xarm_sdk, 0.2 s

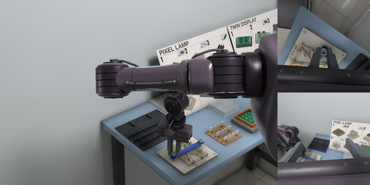R 428 -10 463, 49 79 -37, 85 -53 -2, 110. L 354 299 45, 0 0 -100, 44 90 0, 16. Base. Camera -803 468 991, 86 -3 -51, -4 -100 0
right.set_servo_cartesian([428.4, -10.3, 463.0, -177.5, -68.3, 55.7])
right.set_gripper_position(850)
left.set_servo_cartesian([353.7, 299.4, 45.1, 180.0, 0.0, 153.6])
left.set_gripper_position(123)
base.move(0.0, 0.0, 0.0)

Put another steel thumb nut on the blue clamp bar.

right.set_servo_cartesian([428.8, -10.3, 462.9, -177.5, -68.4, 55.6])
left.set_servo_cartesian([353.7, 299.0, 43.4, 180.0, 0.0, 127.1])
left.set_gripper_position(2)
